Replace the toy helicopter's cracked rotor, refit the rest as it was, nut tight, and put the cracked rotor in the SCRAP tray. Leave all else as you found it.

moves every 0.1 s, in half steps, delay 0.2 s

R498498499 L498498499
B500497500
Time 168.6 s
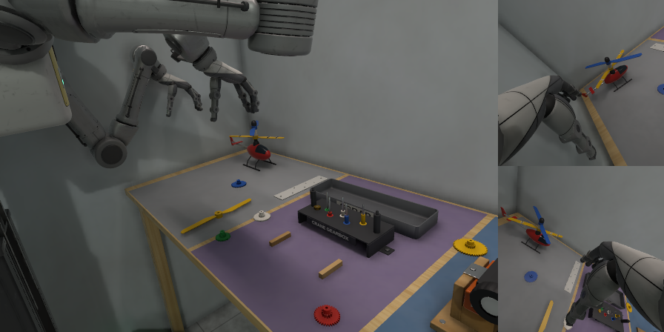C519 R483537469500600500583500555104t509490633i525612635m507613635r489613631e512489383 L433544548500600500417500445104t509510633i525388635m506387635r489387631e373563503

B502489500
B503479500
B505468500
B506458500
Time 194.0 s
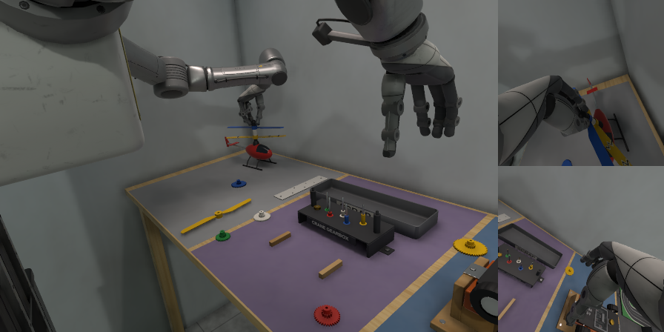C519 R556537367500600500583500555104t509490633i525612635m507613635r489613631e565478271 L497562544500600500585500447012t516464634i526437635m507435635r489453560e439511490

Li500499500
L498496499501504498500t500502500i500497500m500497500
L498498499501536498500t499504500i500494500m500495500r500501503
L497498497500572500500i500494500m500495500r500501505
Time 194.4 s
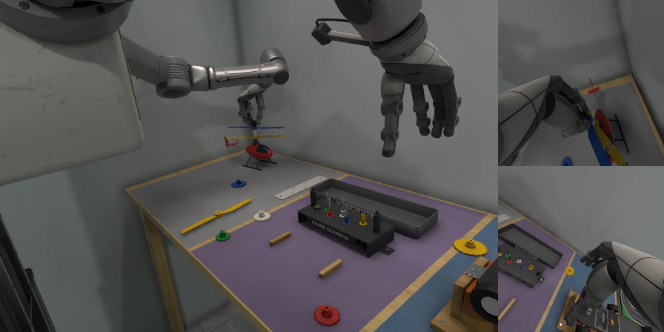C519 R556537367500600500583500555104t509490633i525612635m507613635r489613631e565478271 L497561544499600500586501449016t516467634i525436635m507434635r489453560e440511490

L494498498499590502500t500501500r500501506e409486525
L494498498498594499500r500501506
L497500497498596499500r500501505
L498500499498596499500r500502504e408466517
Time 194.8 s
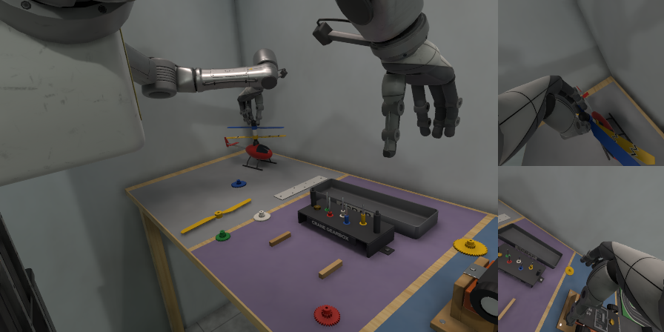C519 R556537367500600500583500555104t509490633i525612635m507613635r489613631e565478271 L497561544499600501557501418025t515471634i525430635m507429635r489454565e427510494

L498498499498596499500
L497496497498596499500
L497498497500596497500r500500501
L496496499498596496500
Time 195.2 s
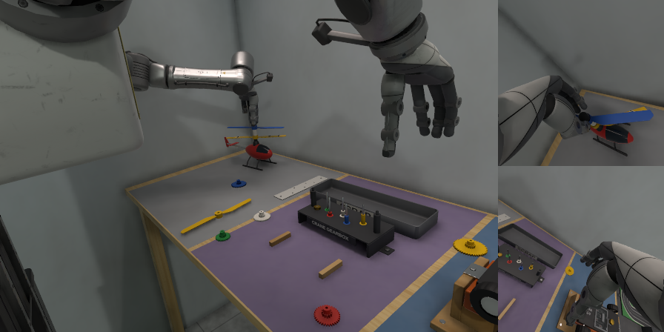C519 R556537367500600500583500555104t509490633i525612635m507613635r489613631e565478271 L497561544499600500489500401025t515470634i525429636m507429635r489456571e407503498

L496496499497596497500e465446507
L497496500500590497500
L499494502501558496500
L500494500500522497500
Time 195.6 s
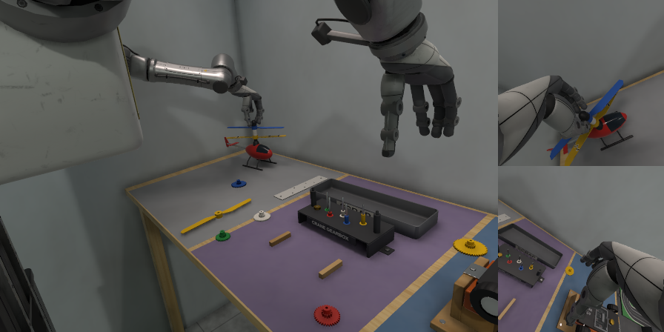C519 R556537367500600500583500555104t509490633i525612635m507613635r489613631e565478271 L497561544499600500433499426025t515470634i525429636m507429635r489456571e395493499

hold
hold
L497498497
Lt500498500i500502500m500501501
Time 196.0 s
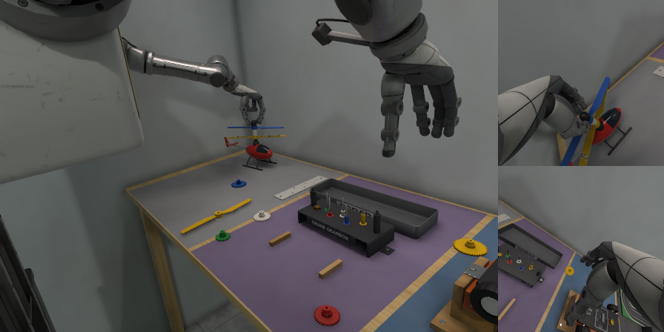C519 R556537367500600500583500555104t509490633i525612635m507613635r489613631e565478271 L497561544500600500411500454025t515470634i525429636m507429635r489456571e394489500

Lt501495500i500505500m500504501
L500498497t501495500i500505500
Lt501495500i500506500m500506500
Lt500500499i500505500m500506500
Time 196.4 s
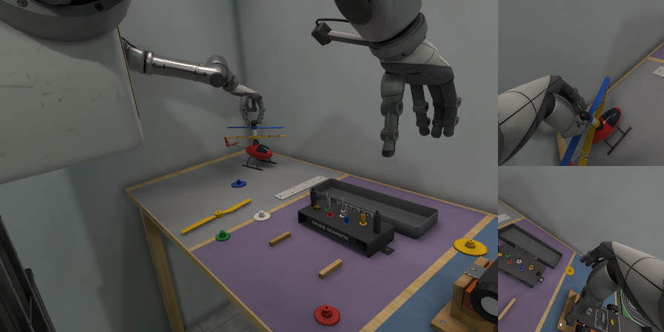C519 R556537367500600500583500555104t509490633i525612635m507613635r489613631e565478271 L497561544500600500411500453021t516468634i525431636m507430636r489456571e394489500

Lt500501500i500501500m500506500
Lm500506499
Lt500495499i500504499m500502499
Lt501488497i499507498m500503498r500500497
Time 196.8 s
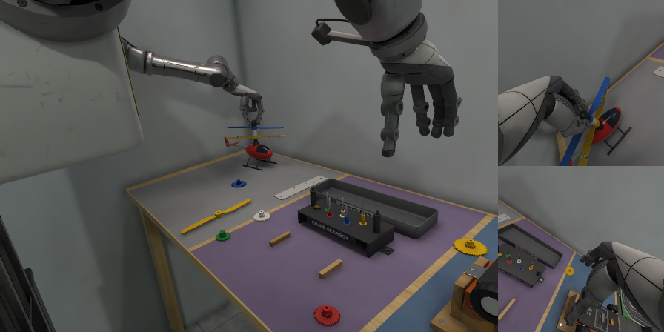C519 R556537367500600500583500555104t509490633i525612635m507613635r489613631e565478271 L497561544500600500412500453015t516467634i526436636m507436636r489456571e394489500

Lt501488497
Lt501488497i499506498m500504498r500500497
L500500497t501488497i499507498m500505498r500500497
L500504497500494500500t501487496r500500497
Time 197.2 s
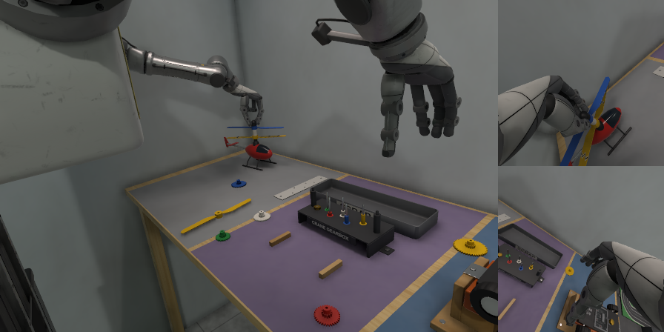C519 R556537367500600500583500555104t509490633i525612635m507613635r489613631e565478271 L497561544500600500412500453012t516466634i526437636m507438635r489456570e394489500

L500506497500464500500t501487496r500500497
L500504497500430500500t501484495i498507497m499505497r500499497
L500504497500410500500t502483494i498508497m499506497r500499497
L500504497500404500500t502483494r500499497
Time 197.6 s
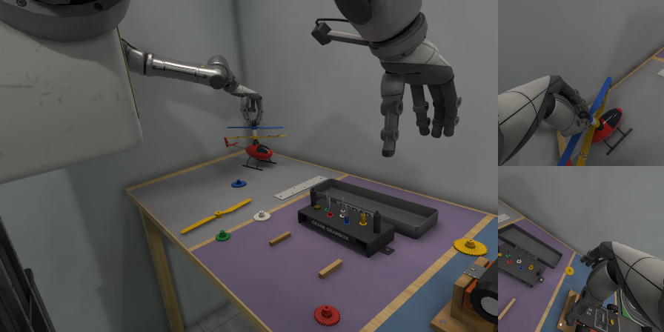C519 R556537367500600500583500555104t509490633i525612635m507613635r489613631e565478271 L497562544500600500417500444011t516465634i526438636m507439635r489456566e394491499

L500504497502404501500t501484495r500499497e566546495
L501504498502404501500t501484495
L501502498502404501500t501484495r500499499
L500504497500404503500t501484495r500499499
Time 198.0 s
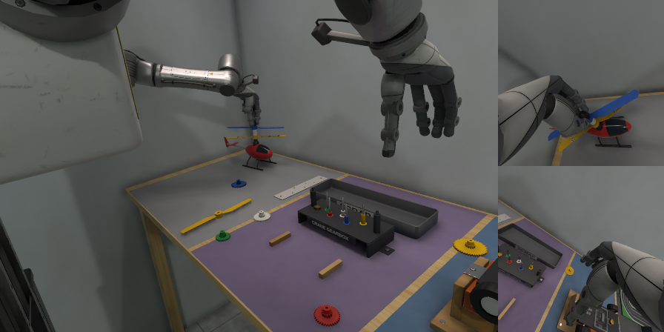C519 R556537367500600500583500555104t509490633i525612635m507613635r489613631e565478271 L497562544501600500471500404010t516464634i526438635m506439635r489455562e402501498

L500504497500404503500t501484495e605532480
L500502497500404503500t501484495i498509497m500505498
L498502499500404503500t501484495
L498502499499408502500t501487496i499507498m500504498
